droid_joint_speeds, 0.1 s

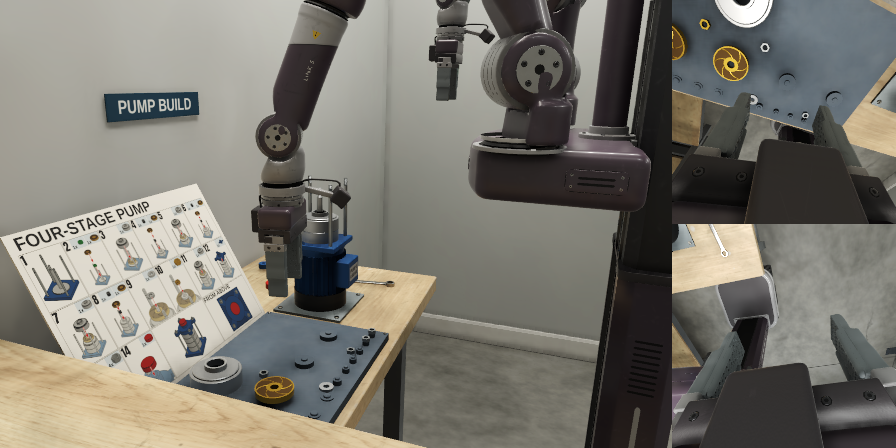R joints 25 -2 -3 134 1 51 -29, 286 -294 1156, 1 0 -100, 6 -100 0, 94. L joints 24 19 60 80 1 23 -12, 374 329 885, -1 -1 -100, 23 -97 1, 68. Torso joints 777. Base. Camera -24 996 1180, 41 -88 -26, -91 -42 0

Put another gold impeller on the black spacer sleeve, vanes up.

[0.00, 0.00, 0.00, 0.00, 0.00, 0.00, 0.00, 0.00, 0.50, 0.56, -0.01, -0.41, 0.00, -0.18, -0.37, 0.28, 0.000, 0.000, 0.000, 0.00]
